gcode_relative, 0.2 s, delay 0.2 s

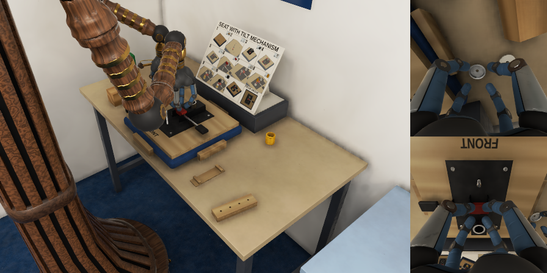R 523 64 936, 0 0 -100, 70 71 0, 31, tips 0 -25 179, 25 0 179, 0 25 179, -26 0 179. L 618 337 853, 0 0 -100, -43 90 0, 62, tips 0 41 179, 41 1 179, 0 -41 179, -40 0 179. Base. Camera -158 -1012 1772, 47 62 -62, 79 -61 -2

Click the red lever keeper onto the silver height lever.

T1 G91 G1 X0.0 Y0.0 Z0.0 A0.0 B0.0 C0.0 S12.9
T1 M100 (thumb) 0.0 -3.0 5.2
T1 M100 (index) 6.9 0.0 7.4
T1 M100 (middle) 0.0 6.7 7.7
T1 M100 (ring) -7.0 0.0 7.6
T2 G91 G1 X0.0 Y0.0 Z0.0 A0.0 B0.0 C0.0 S61.4
